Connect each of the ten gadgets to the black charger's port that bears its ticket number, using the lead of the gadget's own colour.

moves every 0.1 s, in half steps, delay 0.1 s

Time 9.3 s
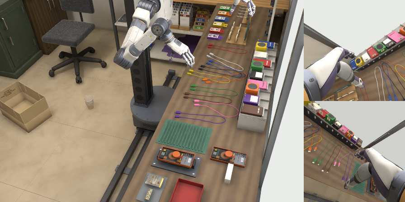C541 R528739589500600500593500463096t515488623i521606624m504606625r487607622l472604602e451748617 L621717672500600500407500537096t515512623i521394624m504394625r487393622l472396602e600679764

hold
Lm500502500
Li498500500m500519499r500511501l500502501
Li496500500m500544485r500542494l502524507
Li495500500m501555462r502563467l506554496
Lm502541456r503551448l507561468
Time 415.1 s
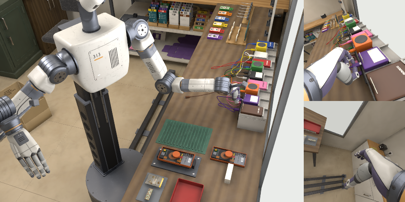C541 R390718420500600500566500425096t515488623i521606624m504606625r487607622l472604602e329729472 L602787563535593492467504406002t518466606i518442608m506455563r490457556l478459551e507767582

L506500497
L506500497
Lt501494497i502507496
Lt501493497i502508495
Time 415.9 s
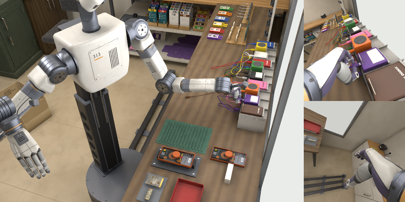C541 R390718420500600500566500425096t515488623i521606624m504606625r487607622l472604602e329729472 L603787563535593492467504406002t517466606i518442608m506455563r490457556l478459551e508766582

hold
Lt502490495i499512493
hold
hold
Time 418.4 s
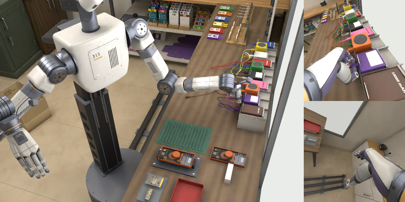C541 R389718420500600500566500425096t515488623i521606624m504606625r487607622l472604602e329729472 L605787561533593484476492403001t516465606i518442609m506455562r489457555l478458550e510765577

L516502494504508498500
L512502497502506498500
L512500497
L512498497500502500500
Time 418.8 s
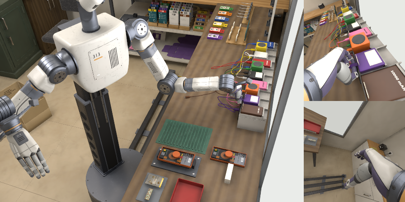C541 R389718420500600500566500425096t515488623i521606624m504606625r487607622l472604602e329729472 L605788561533593484472493404001t515464605i518442609m506455562r489457555l478458550e510765578

hold
hold
L504498500t505483491i504519488
L500498502t502494497i501507496
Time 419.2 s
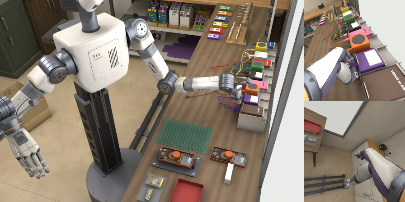C541 R389718420500600500566500425096t515488623i521606624m504606625r487607622l472604602e329729472 L605788561532593484472493404001t515464605i518442609m506455562r489457555l478458550e510765578

L498500502t500501500i500499500
Lt500504501i500497500
L500498500t500505501i500495499
L500496500t501508501i499492499m500501505r500502504l500500503
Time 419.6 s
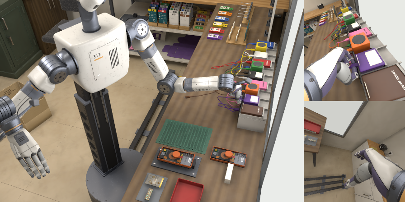C541 R390718420500600500566500425096t515488623i521606624m504606625r487607622l472604602e329729472 L605788561533593484471493404003t515466606i518440609m506455562r489457555l478458550e509765579

L496488502t501504500i499494499m500502507r500501503l500501504
L492480503500502500500i499497500m500502508r500502507l501503506
L483476508502508500500t501499500m500500506r500501504l501501503e494506519
L475476513502516500500i500501500m500499505l501502504e485512532
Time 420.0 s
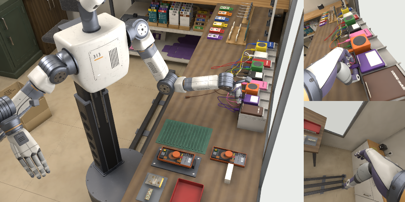C541 R390718420500600500566500425096t515488623i521606624m504606625r487607622l472604602e329729472 L605785562533593483471493405012t516472606i517433608m506457569r490459560l478459554e509765579

L464474520500528500500r500500502l501501503e473518551
L452474527500542500500
L441476538500558500500m500500501r500500502
L434482543502570500500r500500502
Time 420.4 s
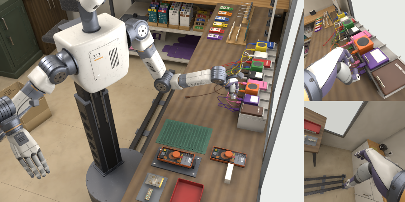C541 R390718420500600500566500425096t515488623i521606624m504606625r487607622l472604602e329729472 L597780565529593478453494412011t517472606i517434608m506456574r490460564l479461559e504769589

L430488547502578500500l500500501
L434494545502580500500e431486635
L438500544500580498500r500500501e435470639
L440508544500580500500
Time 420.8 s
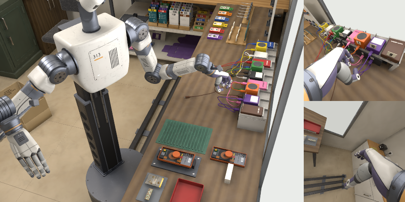C541 R390718420500600500566500425096t515488623i521606624m504606625r487607622l472604602e329729472 L583777574515594468415496448011t517471606i517434608m506457574r490460565l478461560e490769613

L440512544500582500500
L444514542500582498500
L444520540498580498500
L448524539498580498500
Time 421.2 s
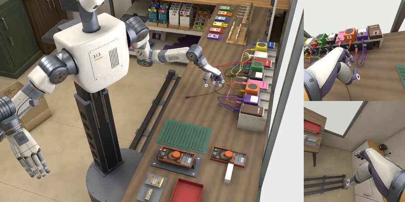C541 R390718420500600500566500425096t515488623i521606624m504606625r487607622l472604602e329729472 L570779582496594466400497504011t517471606i517434608m506457574r490460566l478461560e479758640

L450528539498580500500e493434569
L450532539498580500500e505446550
L449536537498582498500e515460533
L453540535498580498500e526472522
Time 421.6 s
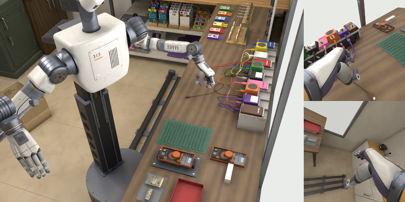C541 R390718420500600500566500425096t515488623i521606624m504606625r487607622l472604602e329729472 L558785591478594473418498558011t517471606i517434608m506457574r490460566l478461560e476745655

L455544531498580498500e535482513
L459550528498576500500
L468550521500566500500
L479548514500552498500
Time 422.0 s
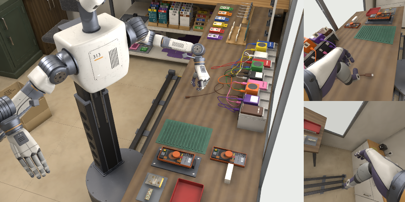C541 R390718420500600500566500425096t515488623i521606624m504606625r487607622l472604602e329729472 L548794598468594487462500592011t517471606i517434608m506457574r490460566l478461560e483740658

L489540507500536498500
L494530505500522500500
L498516500500510500500
L500506500500504500500
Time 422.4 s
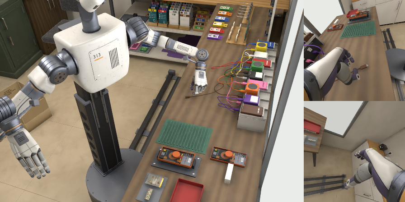C541 R390718420500600500566500425096t515488623i521606624m504606625r487607622l472604602e329729472 L545802600466594496489500599011t517471606i517434608m506457574r490460566l478461560e489740657

L500500500
hold
hold
L486514499
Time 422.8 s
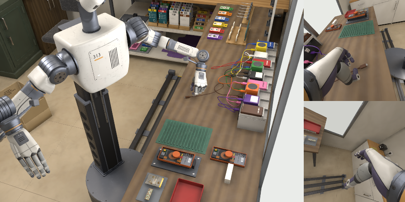C541 R390718420500600500566500425096t515488623i521606624m504606625r487607622l472604602e329729472 L545803600466594497491500600011t517471606i517434608m506457574r490460566l478461560e490741657

L474526501
L472530501
L478528498
L488524497
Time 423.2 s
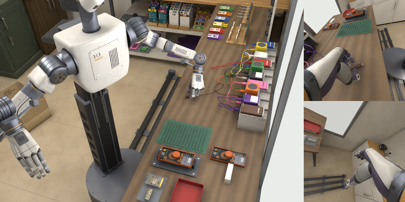C541 R390718420500600500566500425096t515488623i521606624m504606625r487607622l472604602e329729472 L540808600466594497491500600011t517471606i517434608m506457574r490460566l478461560e487742656

L494520499
L500514500
L500512502
L500508500
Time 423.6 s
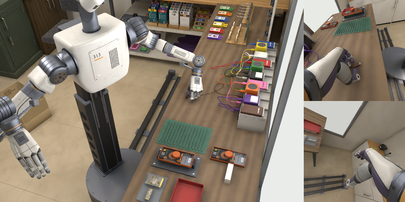C541 R390718420500600500566500425096t515488623i521606624m504606625r487607622l472604602e329729472 L539811600466594497491500600011t517471606i517434608m506457574r490460566l478461560e485743655

L500508500
hold
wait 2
Lt500495500i500505500
hold
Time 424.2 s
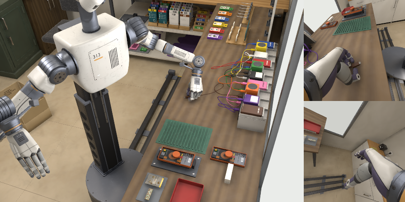C541 R390718420500600500566500425096t515488623i521606624m504606625r487607622l472604602e329729472 L539812600466594497491500600011t517472606i517434608m506457574r490460566l478461560e485744655

L500504500
Li501505500
hold
Lt500502501i501504501
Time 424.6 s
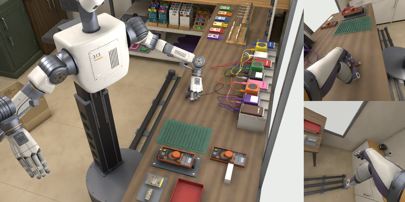C541 R390718420500600500566500425096t515488623i521606624m504606625r487607622l472604602e329729472 L539812600466594497491500600004t518467606i518439607m506457574r490460566l478461560e485744655

Lt500501500i500501500
Lt500498499i500503498m500500498r500500498l501500498
Lt500494497i500505497m500500497r500500497
Lt501493497i501505497m500500497l501499497
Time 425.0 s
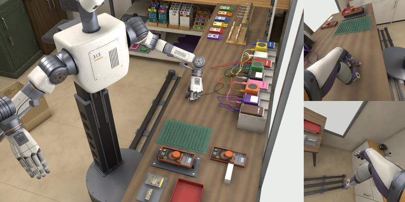C541 R390718420500600500566500425096t515488623i521606624m504606625r487607622l472604602e329729472 L539812600466594497491500600003t518468606i519442607m506457574r490460566l478461559e485744655

L500504500t500493497i501507497m500500497r500500497
Lm500500497r500500497l501500497
Lm500500497l500500498
Lm500500497r500500497l500500498
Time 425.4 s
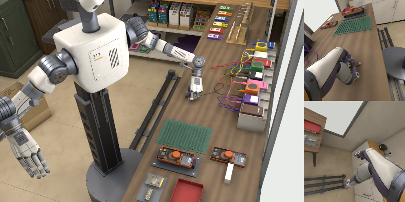C541 R390718420500600500566500425096t515488623i521606624m504606625r487607622l472604602e329729472 L539812600466594497491500600002t518466605i518442607m506456570r490460562l479460556e485744655

Lm500500497l500500498
hold
Lm500500497r500499497l500499498
hold
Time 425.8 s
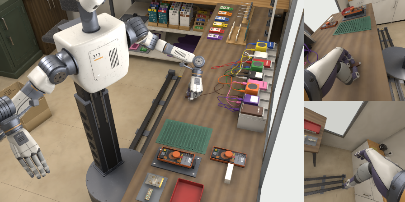C541 R390718420500600500566500425096t515488623i521606624m504606625r487607622l472604602e329729472 L539812600466594497491500600002t518466606i518442607m506456566r490460559l479460553e485744655

hold
Lm500499499r500499499l500499499
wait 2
L500498500m500499499r500498499
L500494500
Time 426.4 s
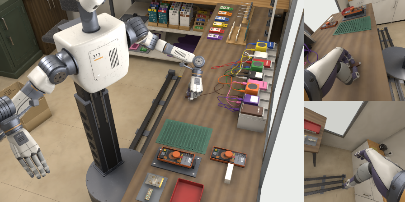C541 R390718420500600500566500425096t515488623i521606624m504606625r487607622l472604602e329729472 L539812600466594497491500600002t518466606i518442607m506455563r490458556l478459551e485744655

L500486500t500495498i501506497
L500476500500498500500t500497499i501504498
L500466500500494500500t500498499i501503499m500501501r500500501
L500458498500488500500m500501502r500501501
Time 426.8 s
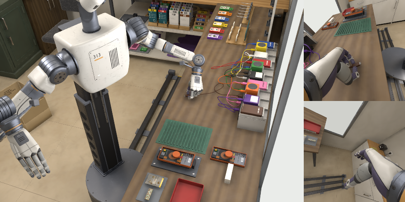C541 R390718420500600500566500425096t515488623i521606624m504606625r487607622l472604602e329729472 L539809600466594497490500599002t518466606i518442608m506455562r490457556l478459551e485743656

L505444493500476500500l501500501
L511432487500464500500r500501501
L520426476498446500500
L527430465500432500500i500504498
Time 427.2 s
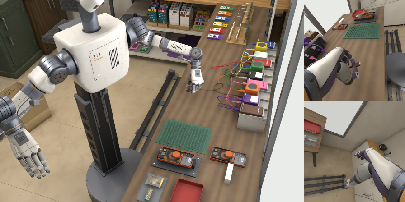C541 R390718420500600500566500425096t515488623i521606624m504606625r487607622l472604602e329729472 L541796598468594490470500595002t518466606i519442608m506456564r490458557l479459552e480740659

L532442457500422500500
L535454452500422498500t500497499i500505498
L537464450500420498500t500496498i501505497m500500499r499499499l500500499e464542463
L539472448500420498500t500495498i501506497e472562442
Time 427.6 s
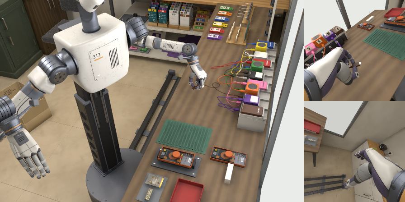C541 R390718420500600500566500425096t515488623i521606624m504606625r487607622l472604602e329729472 L548785588479594475425500566002t518466606i518442608m506456564r490458557l479459552e471742657

L541480446500418498500t501494497i502507496m500499499e482580417
L543486444500420498500t501493497e496588394
L545492443502418500500r500500499e508590373
L547496443502418500500t501492497i501508496e530572380
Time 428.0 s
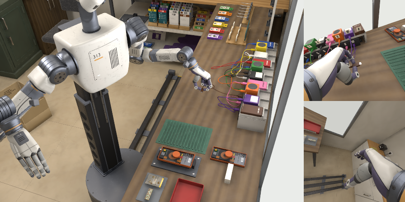C541 R390718420500600500566500425096t515488623i521606624m504606625r487607622l472604602e329729472 L557781577497594467401501514002t518466606i519442608m506455563r490457557l478459551e467758641

L548500441502420500500e554552398
L550504441502420500500e575538406
L555508442502420500500e582530393
L557510442504420500500e590518391
